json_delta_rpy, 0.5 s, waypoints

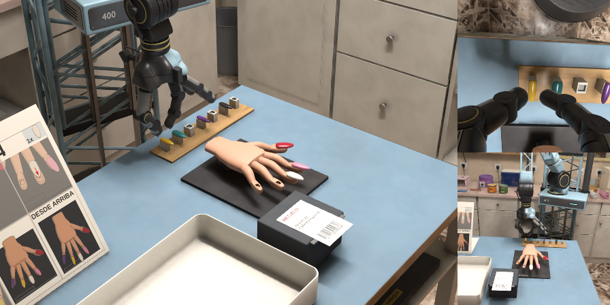R 505 -99 897, -1 2 -100, -30 95 3, 14, tips 0 -19 176, 30 125 157, 0 18 178, -30 125 157. Camera 1779 -735 1751, -71 45 -55, 54 84 -2

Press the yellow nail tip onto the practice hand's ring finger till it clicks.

{"arm": {"position": {"x": -0.2, "y": 0.1, "z": -16.7}, "rotation": {"roll": -0.1, "pitch": 0.0, "yaw": 0.0}, "thumb": {"thumb_x": 0.0, "thumb_y": -0.2, "thumb_z": 0.0}, "index": {"index_x": 0.0, "index_y": -0.1, "index_z": 0.1}, "middle": {"middle_x": 0.0, "middle_y": -0.7, "middle_z": -0.1}, "ring": {"ring_x": 0.0, "ring_y": 0.1, "ring_z": -0.1}}}
